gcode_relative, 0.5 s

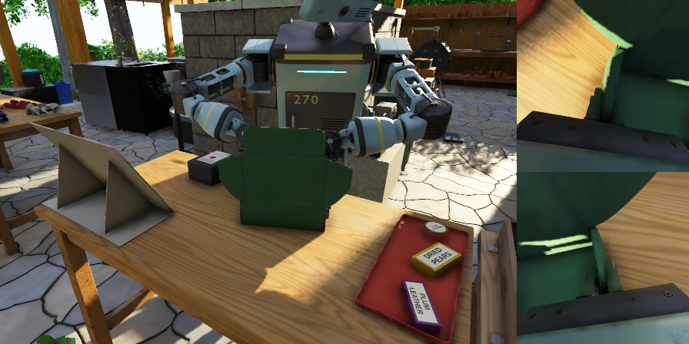R 551 -194 35, 47 2 -88, 3 -100 0, 15. L 543 33 22, 44 0 -90, 2 -100 1, 9. Base. Camera 1334 -2 511, -89 -18 -42, -19 98 -1

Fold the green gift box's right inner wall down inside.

T1 G91 G1 X0.0 Y-0.4 Z-20.9 A0.2 B0.0 C0.1 S8.8
T2 G91 G1 X0.0 Y0.0 Z0.0 A0.0 B0.0 C0.0 S7.0
